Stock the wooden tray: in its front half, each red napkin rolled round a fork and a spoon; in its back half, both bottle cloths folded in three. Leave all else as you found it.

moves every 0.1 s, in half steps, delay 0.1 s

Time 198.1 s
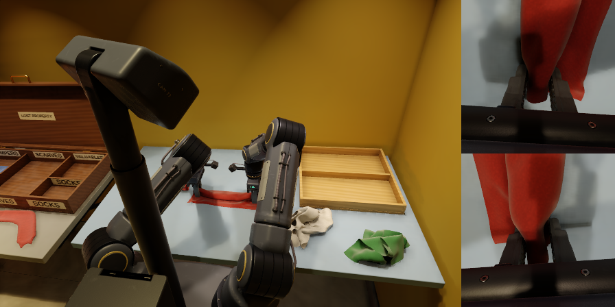C534 R513712477500600500518500598021e531603419 L453712491500600500482500402024e465615424

L499500497500500500497
hold
hold
hold
hold
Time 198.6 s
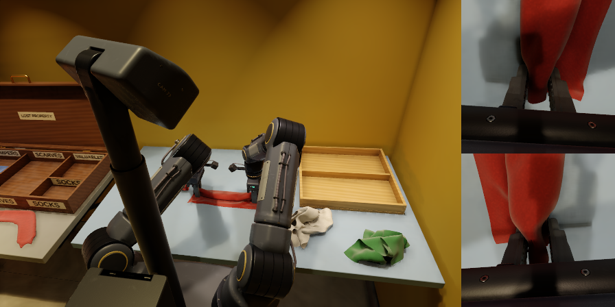C534 R513712477500600500518500598021e531603419 L453712491500600500482500402021e466615424

hold
R501500498502500501495 L498498499502500501495
hold
L499498497500500500497
hold
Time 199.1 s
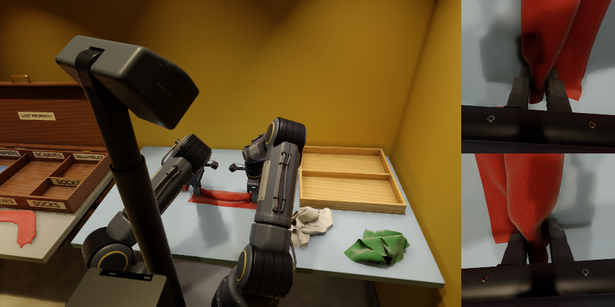C534 R513712477500600500518500598021e531603419 L453712491500600500482500402014e466615424

hold
R498498499500500500496
hold
hold
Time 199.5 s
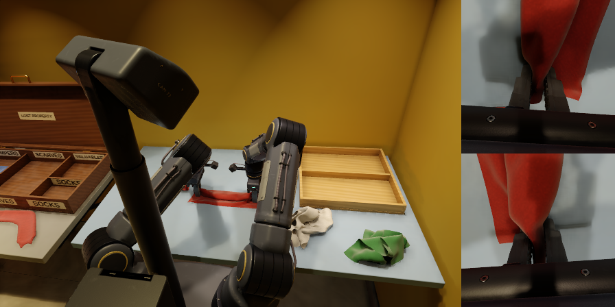C534 R513712477500600500518500598013e531603419 L453712491500600500482500402013e466615424

R499498497500500500496 L500498500500500500496
hold
R499500497500500500497 L499500497500500500496
L499500497500500500504
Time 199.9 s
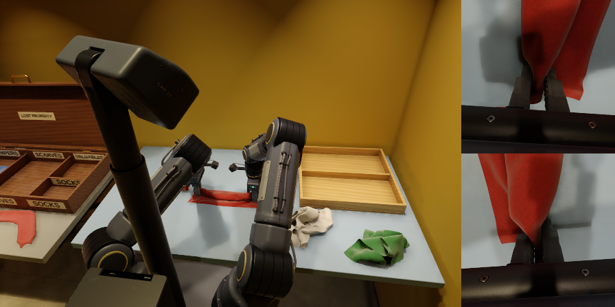C534 R513712477499600500518500598008e531603419 L453712491500600500482500402013e466615424

R501500498501500498503 L499500497500500500506
hold
hold
R499500497500500500497 L499500497500500500504
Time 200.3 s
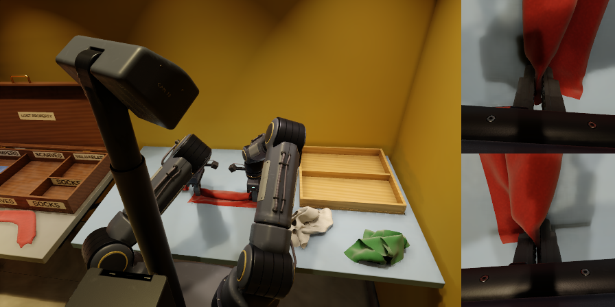C534 R513712477500600500518500598005e531603419 L453712491500600500482500402008e466615424

R499498497500500500497
L501502498500500500504
hold
R500500500
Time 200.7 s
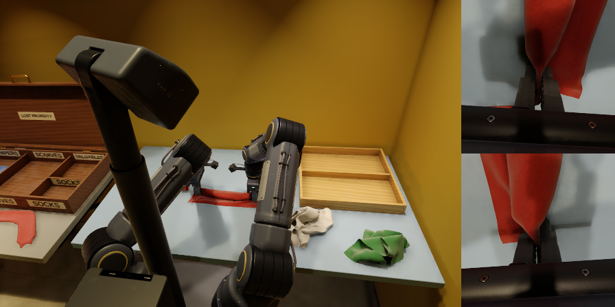C534 R513712477500600500518500598004e531603419 L453712491500600500482500402006e466615424

hold
hold
R499500497500500500504
hold
